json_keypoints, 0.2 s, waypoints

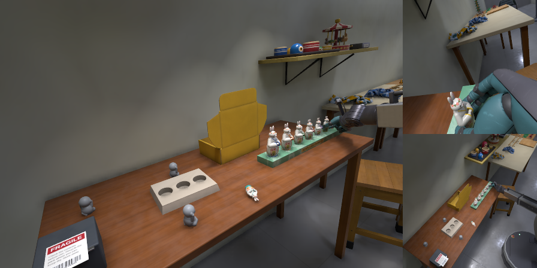R 648 -579 55, 78 -32 -54, -43 -90 -9, 28, tips 15 21 122, 23 65 123, 6 64 123, -8 29 64, -17 31 56. Base. Camera 527 562 415, 60 -73 -33, -79 -61 -10
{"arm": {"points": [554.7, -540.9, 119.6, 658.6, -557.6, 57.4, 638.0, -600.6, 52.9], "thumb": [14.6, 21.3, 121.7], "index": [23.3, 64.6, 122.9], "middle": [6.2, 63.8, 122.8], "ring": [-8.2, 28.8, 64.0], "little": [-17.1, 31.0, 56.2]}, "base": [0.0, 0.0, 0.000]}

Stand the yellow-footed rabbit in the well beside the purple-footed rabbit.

{"arm": {"points": [555.2, -540.7, 116.4, 655.9, -564.3, 53.5, 641.8, -593.7, 50.4], "thumb": [16.6, 37.3, 117.7], "index": [22.3, 55.6, 120.9], "middle": [6.2, 57.8, 120.8], "ring": [-7.9, 29.2, 63.3], "little": [-16.4, 31.0, 57.0]}, "base": [-0.1, -0.1, 0.000]}
